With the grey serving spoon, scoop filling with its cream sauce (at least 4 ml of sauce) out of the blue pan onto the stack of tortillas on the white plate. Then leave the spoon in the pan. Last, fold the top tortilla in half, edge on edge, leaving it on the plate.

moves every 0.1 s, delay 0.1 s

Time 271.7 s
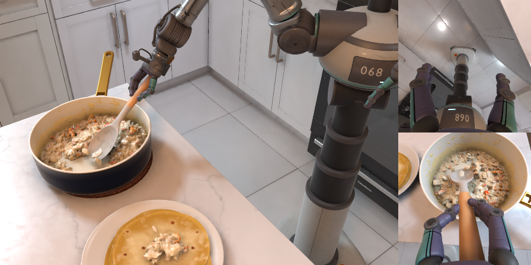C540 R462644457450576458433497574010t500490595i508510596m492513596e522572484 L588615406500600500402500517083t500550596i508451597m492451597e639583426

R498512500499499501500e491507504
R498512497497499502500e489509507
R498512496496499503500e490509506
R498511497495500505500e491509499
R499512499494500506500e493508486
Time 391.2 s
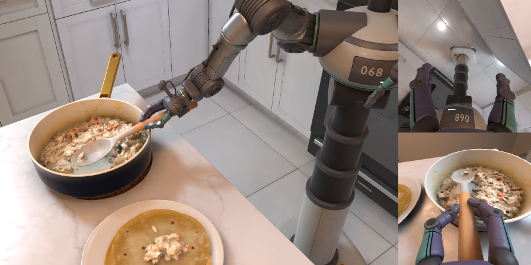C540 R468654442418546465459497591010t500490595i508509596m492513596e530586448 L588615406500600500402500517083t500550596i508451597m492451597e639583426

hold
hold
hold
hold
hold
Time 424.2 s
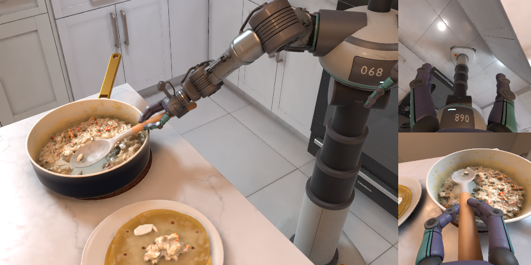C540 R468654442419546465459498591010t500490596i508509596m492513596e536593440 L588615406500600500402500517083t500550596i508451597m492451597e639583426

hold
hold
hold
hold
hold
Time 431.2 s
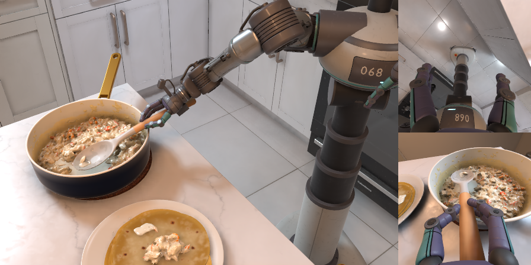C540 R468652443422549462456499590010t500490595i508509596m492513596e536591441 L588615406500600500402500517083t500550596i508451597m492451597e639583426

R505487509508502484500
R501494505507501485500
R496500501506500488500
R497504500504500493500
R498505499
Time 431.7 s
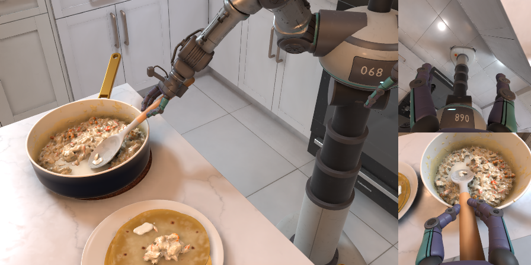C540 R469648446437573473459499591010t500490595i508509596m492513596e533575458 L588615407500600500402500517083t500550596i508451597m492451597e639583426

R495506495499500502500
R490507491498499505500
R488509489497499506500
R490511489496500507500
R496511494496500507500t500524485i500482491m500474485
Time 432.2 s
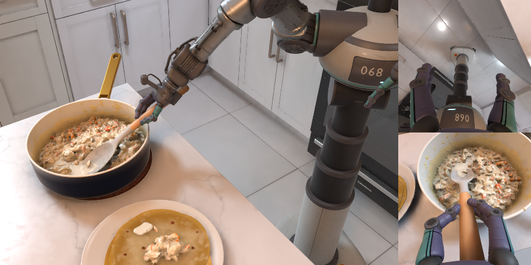C540 R465652443434570471459499591010t500490595i508509596m492513596e531581453 L588615407500600500402500517083t500550596i508451597m492451597e639583426

R501509499496500507500
R504505503496500508500
R506500504495500510500
R508496504494500512500
R508493504494500511500
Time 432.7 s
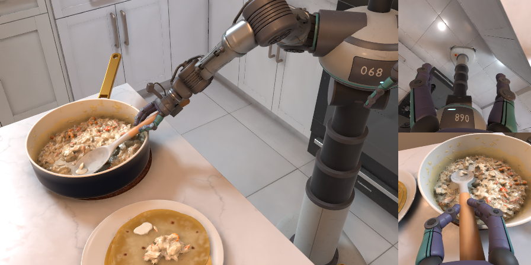C540 R465655442424556466459500591010t500490595i508509596m492513596e534591443 L588615406500600500402500517083t500550596i508451597m492451597e639583426

R507488505499500501500
R506485507505500490500
R506484508508500485500
R506487508508500484500
R501494505508500486500
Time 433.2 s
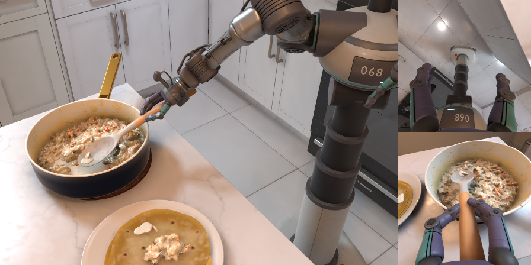C540 R469649445427560467459500591010t500490595i508509596m492513596e537583447 L588615406500600500402500517083t500550596i508451597m492451597e639583426

R496500501507500488500
R497503500
R498505499
R495506495499500502500
R490507490498500504500
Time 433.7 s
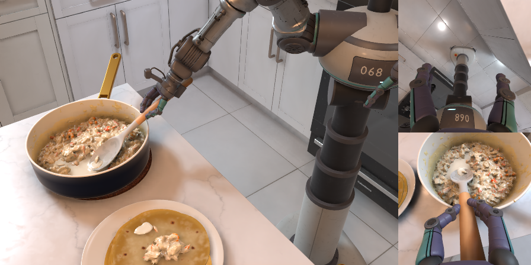C540 R469649446438574474459498591010t500490595i508509596m492513596e532576458 L588615407500600500402500517083t500550596i508451597m492451597e639583426

R488509489497500506500e499521477
R489511489496500507500
R495511494496500507500
R501509499496500507500
R505505502496500508500
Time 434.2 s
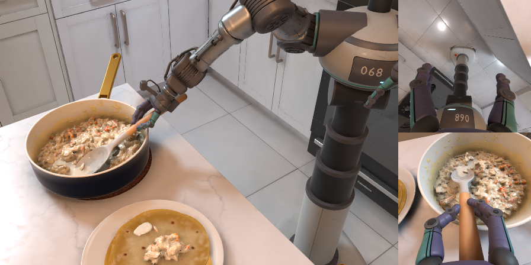C540 R464654441430565470459499591010t500490595i508509596m492513596e532586447 L588615406500600500402500517083t500550596i508451597m492451597e639583426

R506501503495500509500
R507497504494500511500
R507494504494500513500
R505495503496500509500
hold
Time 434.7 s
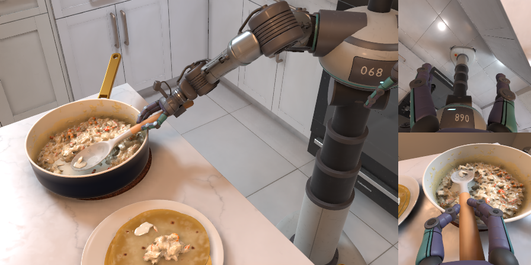C540 R467654442419547464460500591010t500490595i508509596m492513596e536594439 L588615406500600500402500517083t500550596i508451597m492451597e639583426

hold
hold
hold
hold
hold
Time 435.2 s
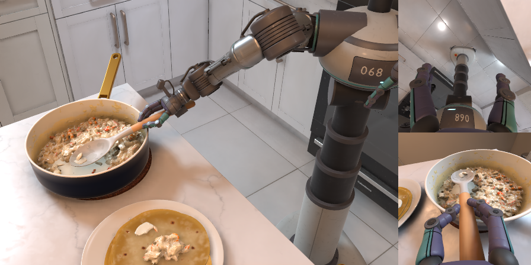C540 R467653443418545464460500591010t500490595i508509596m492513596e537595439 L588615406500600500402500517083t500550596i508451597m492451597e639583426

hold
hold
hold
hold
hold
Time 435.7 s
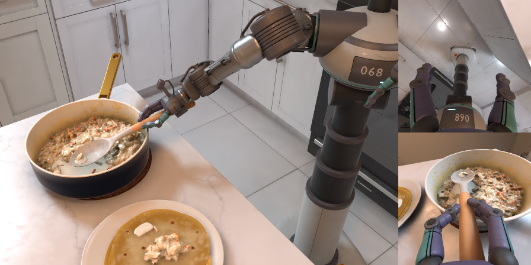C540 R467653443418545464460500591010t500490595i508509596m492513596e537595439 L588615406500600500402500517083t500550596i508451597m492451597e639583426

hold
R501499500499500501500
R503497500496500506500
R505495500493499512500e506517490
R506495501492497515500
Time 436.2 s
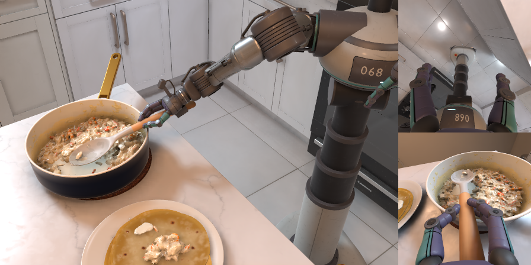C540 R468653443417541463460501591010t500490595i508509596m492513596e537596438 L588615406500600500402500517083t500550596i508451597m492451597e639583426

R506495500493495515500
R505496497495494509500
R507496493497494504500
R512495485499492502500
R518494478500489501500
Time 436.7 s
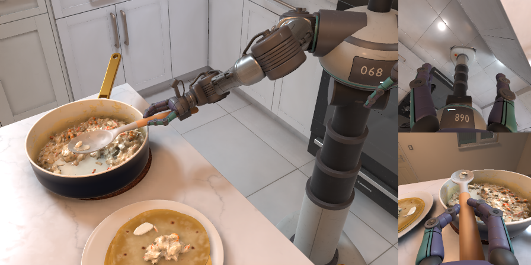C540 R471650441414519452451503587010t500490595i508509596m492513596e538604435 L588615406500600500402500517083t500550596i508451597m492451597e639583426

R525495472501488499500
R530496469502488498500e528491496
R533497467503489496500e533488498
R533498468505490495500e527479504
R529497471507492494500e517469512
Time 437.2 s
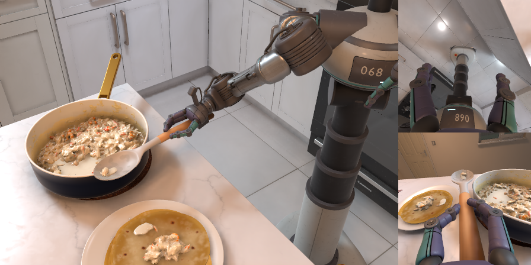C540 R485648425427523436434502575010t500490595i508509596m492513596e551599433 L588615406500600500402500517083t500550596i508451597m492451597e639583426

R523494475508493492500e509465517
R514492480510495490500e503466521
R506490484512497490500e500470522
R501488488513498490500e496473522
R498487490513498489500e490475523
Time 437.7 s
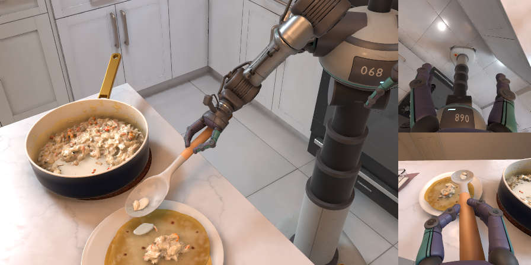C540 R496645412440544434426501567010t500490595i508509596m492513596e555582443 L588615406500600500402500517083t500550596i508451597m492451597e639583426

R496488490513499489500e482478525
R494489489514499490500
R493489487514499490500
R491489486514500490500
R488489485514500490500
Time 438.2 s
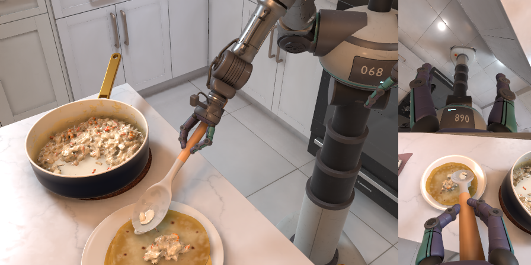C540 R494639406453571447424498565010t500490595i508509596m492513596e543571457 L588615406500600500402500517083t500550596i508451597m492451597e639583426

R487490485514500490500
R488490485514501490500
R488490485513501489500
R489491486512500490500
R490492488511500492500
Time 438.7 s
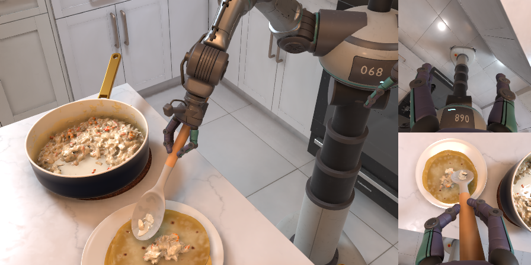C540 R487634398468589468424496565010t500490595i508509596m492513596e524580459 L588615406500600500402500517083t500550596i508451597m492451597e639583426

R493494491508500494500
R496496494505500496500
R498497498
hold
hold
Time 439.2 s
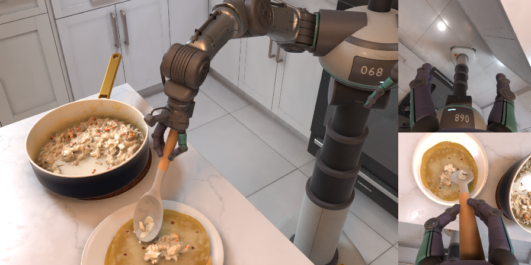C540 R484632394478596480423496564010t500490595i508509596m492513596e522591450 L588615406500600500402500517083t500550596i508451597m492451597e639583426

hold
hold
hold
hold
hold
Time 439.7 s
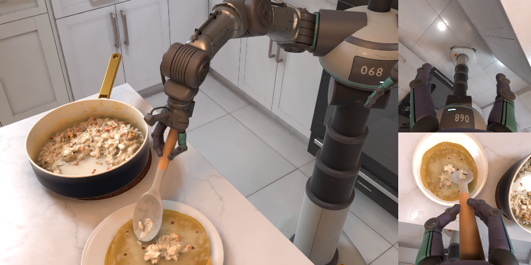C540 R484632394478595480423496564010t500490595i508509596m492513596e522591450 L588615406500600500402500517083t500550596i508451597m492451597e639583426

hold
hold
hold
hold
hold
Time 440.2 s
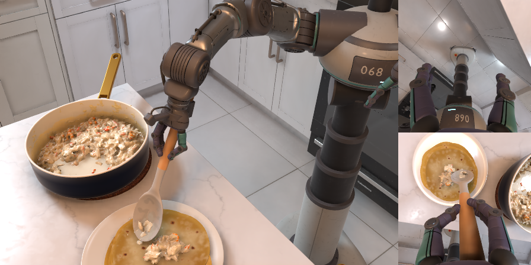C540 R484632394478595480423496564010t500490595i508509596m492513596e522591450 L588615406500600500402500517083t500550596i508451597m492451597e639583426

hold
hold
hold
hold
hold
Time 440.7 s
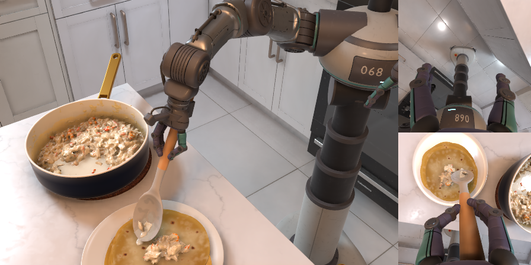C540 R484632394478595480423496564010t500490595i508509596m492513596e522591450 L588615406500600500402500517083t500550596i508451597m492451597e639583426

hold
hold
hold
hold
Rt500523486i500482490m500474484
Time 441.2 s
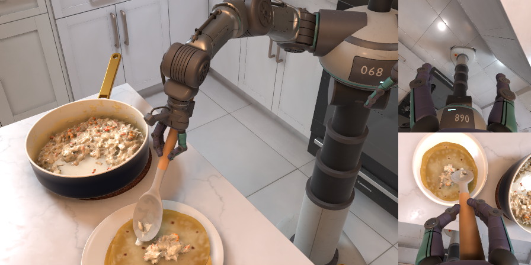C540 R484632394478595480423496564010t500490595i508509596m492513596e522591450 L588615406500600500402500517083t500550596i508451597m492451597e639583426

hold
hold
hold
hold
hold
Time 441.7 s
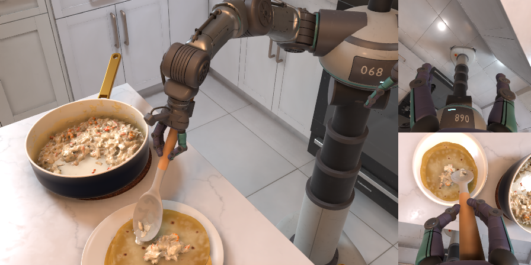C540 R484632394478595480423496564010t500490595i508508596m492513596e522591450 L588615406500600500402500517083t500550596i508451597m492451597e639583426

hold
hold
hold
hold
hold
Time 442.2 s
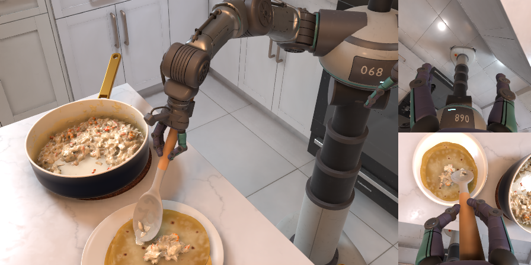C540 R484632394478595480423496564010t500490595i508508596m492513596e522591450 L588615406500600500402500517083t500550596i508451597m492451597e639583426

hold
hold
hold
hold
hold
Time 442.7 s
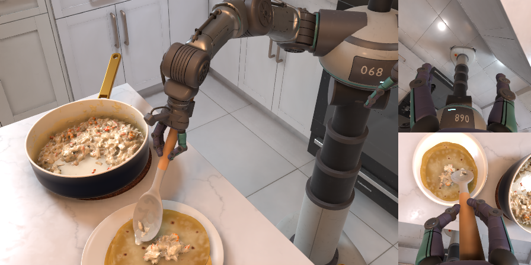C540 R484632394478595480423496564010t500490595i508508596m492513596e522591450 L588615406500600500402500517083t500550596i508451597m492451597e639583426

hold
hold
hold
hold
hold
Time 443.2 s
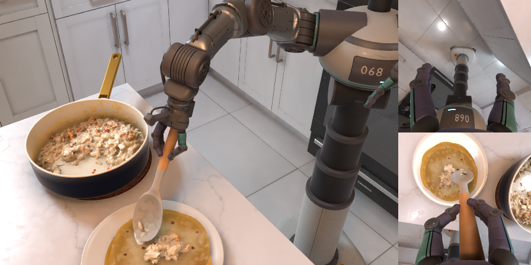C540 R484632394478595480423496564010t500490595i508508596m492513596e522591450 L588615406500600500402500517083t500550596i508451597m492451597e639583426

hold
hold
hold
hold
hold
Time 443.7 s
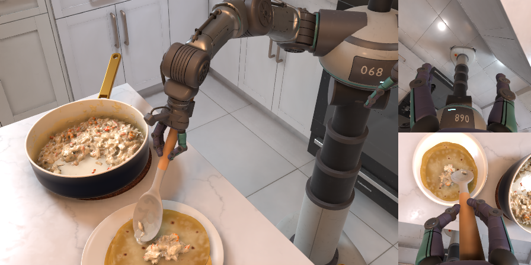C540 R484632394478595480423496564010t500490595i508508596m492513596e522591450 L588615406500600500402500517083t500550596i508451597m492451597e639583426

hold
hold
hold
hold
hold
